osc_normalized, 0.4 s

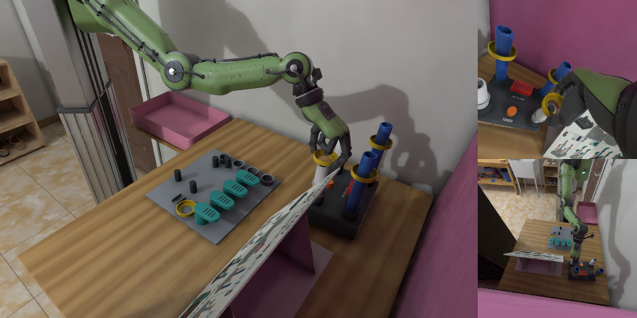R 658 -495 220, 2 -1 -100, 66 -75 2, 52, tips 16 11 125, 24 78 125, 7 78 125, -10 43 56. Base. Camera 418 -1075 662, 3 79 -61, 100 -4 0

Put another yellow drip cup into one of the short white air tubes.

[-0.003, -0.002, -0.008, 0.000, -0.002, 0.016, 0.24, 0.000, 0.000, 0.000, 0.000, 0.000, 0.000, 0.000, 0.000, 0.000, 0.000, 0.000, 0.000, 0.000, 0.000, 0.000]
